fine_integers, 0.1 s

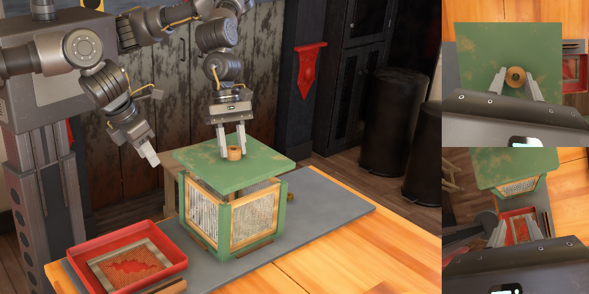R 556 -85 1195, 9 41 -91, 97 -23 0, 40. L 626 128 1151, 37 -20 -91, -47 -88 0, 38. Base. Camera 1292 -702 1714, -58 68 -46, 75 66 2
55573,-8456,119475,-22141,-17573,-4890,4011,62577,12771,115111,28800,-7216,6396,3838,0,0,0

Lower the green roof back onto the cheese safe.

55555,-8448,119483,-22138,-17592,-4885,4011,62599,12768,114291,28797,-7216,6407,0,-13,1,-1
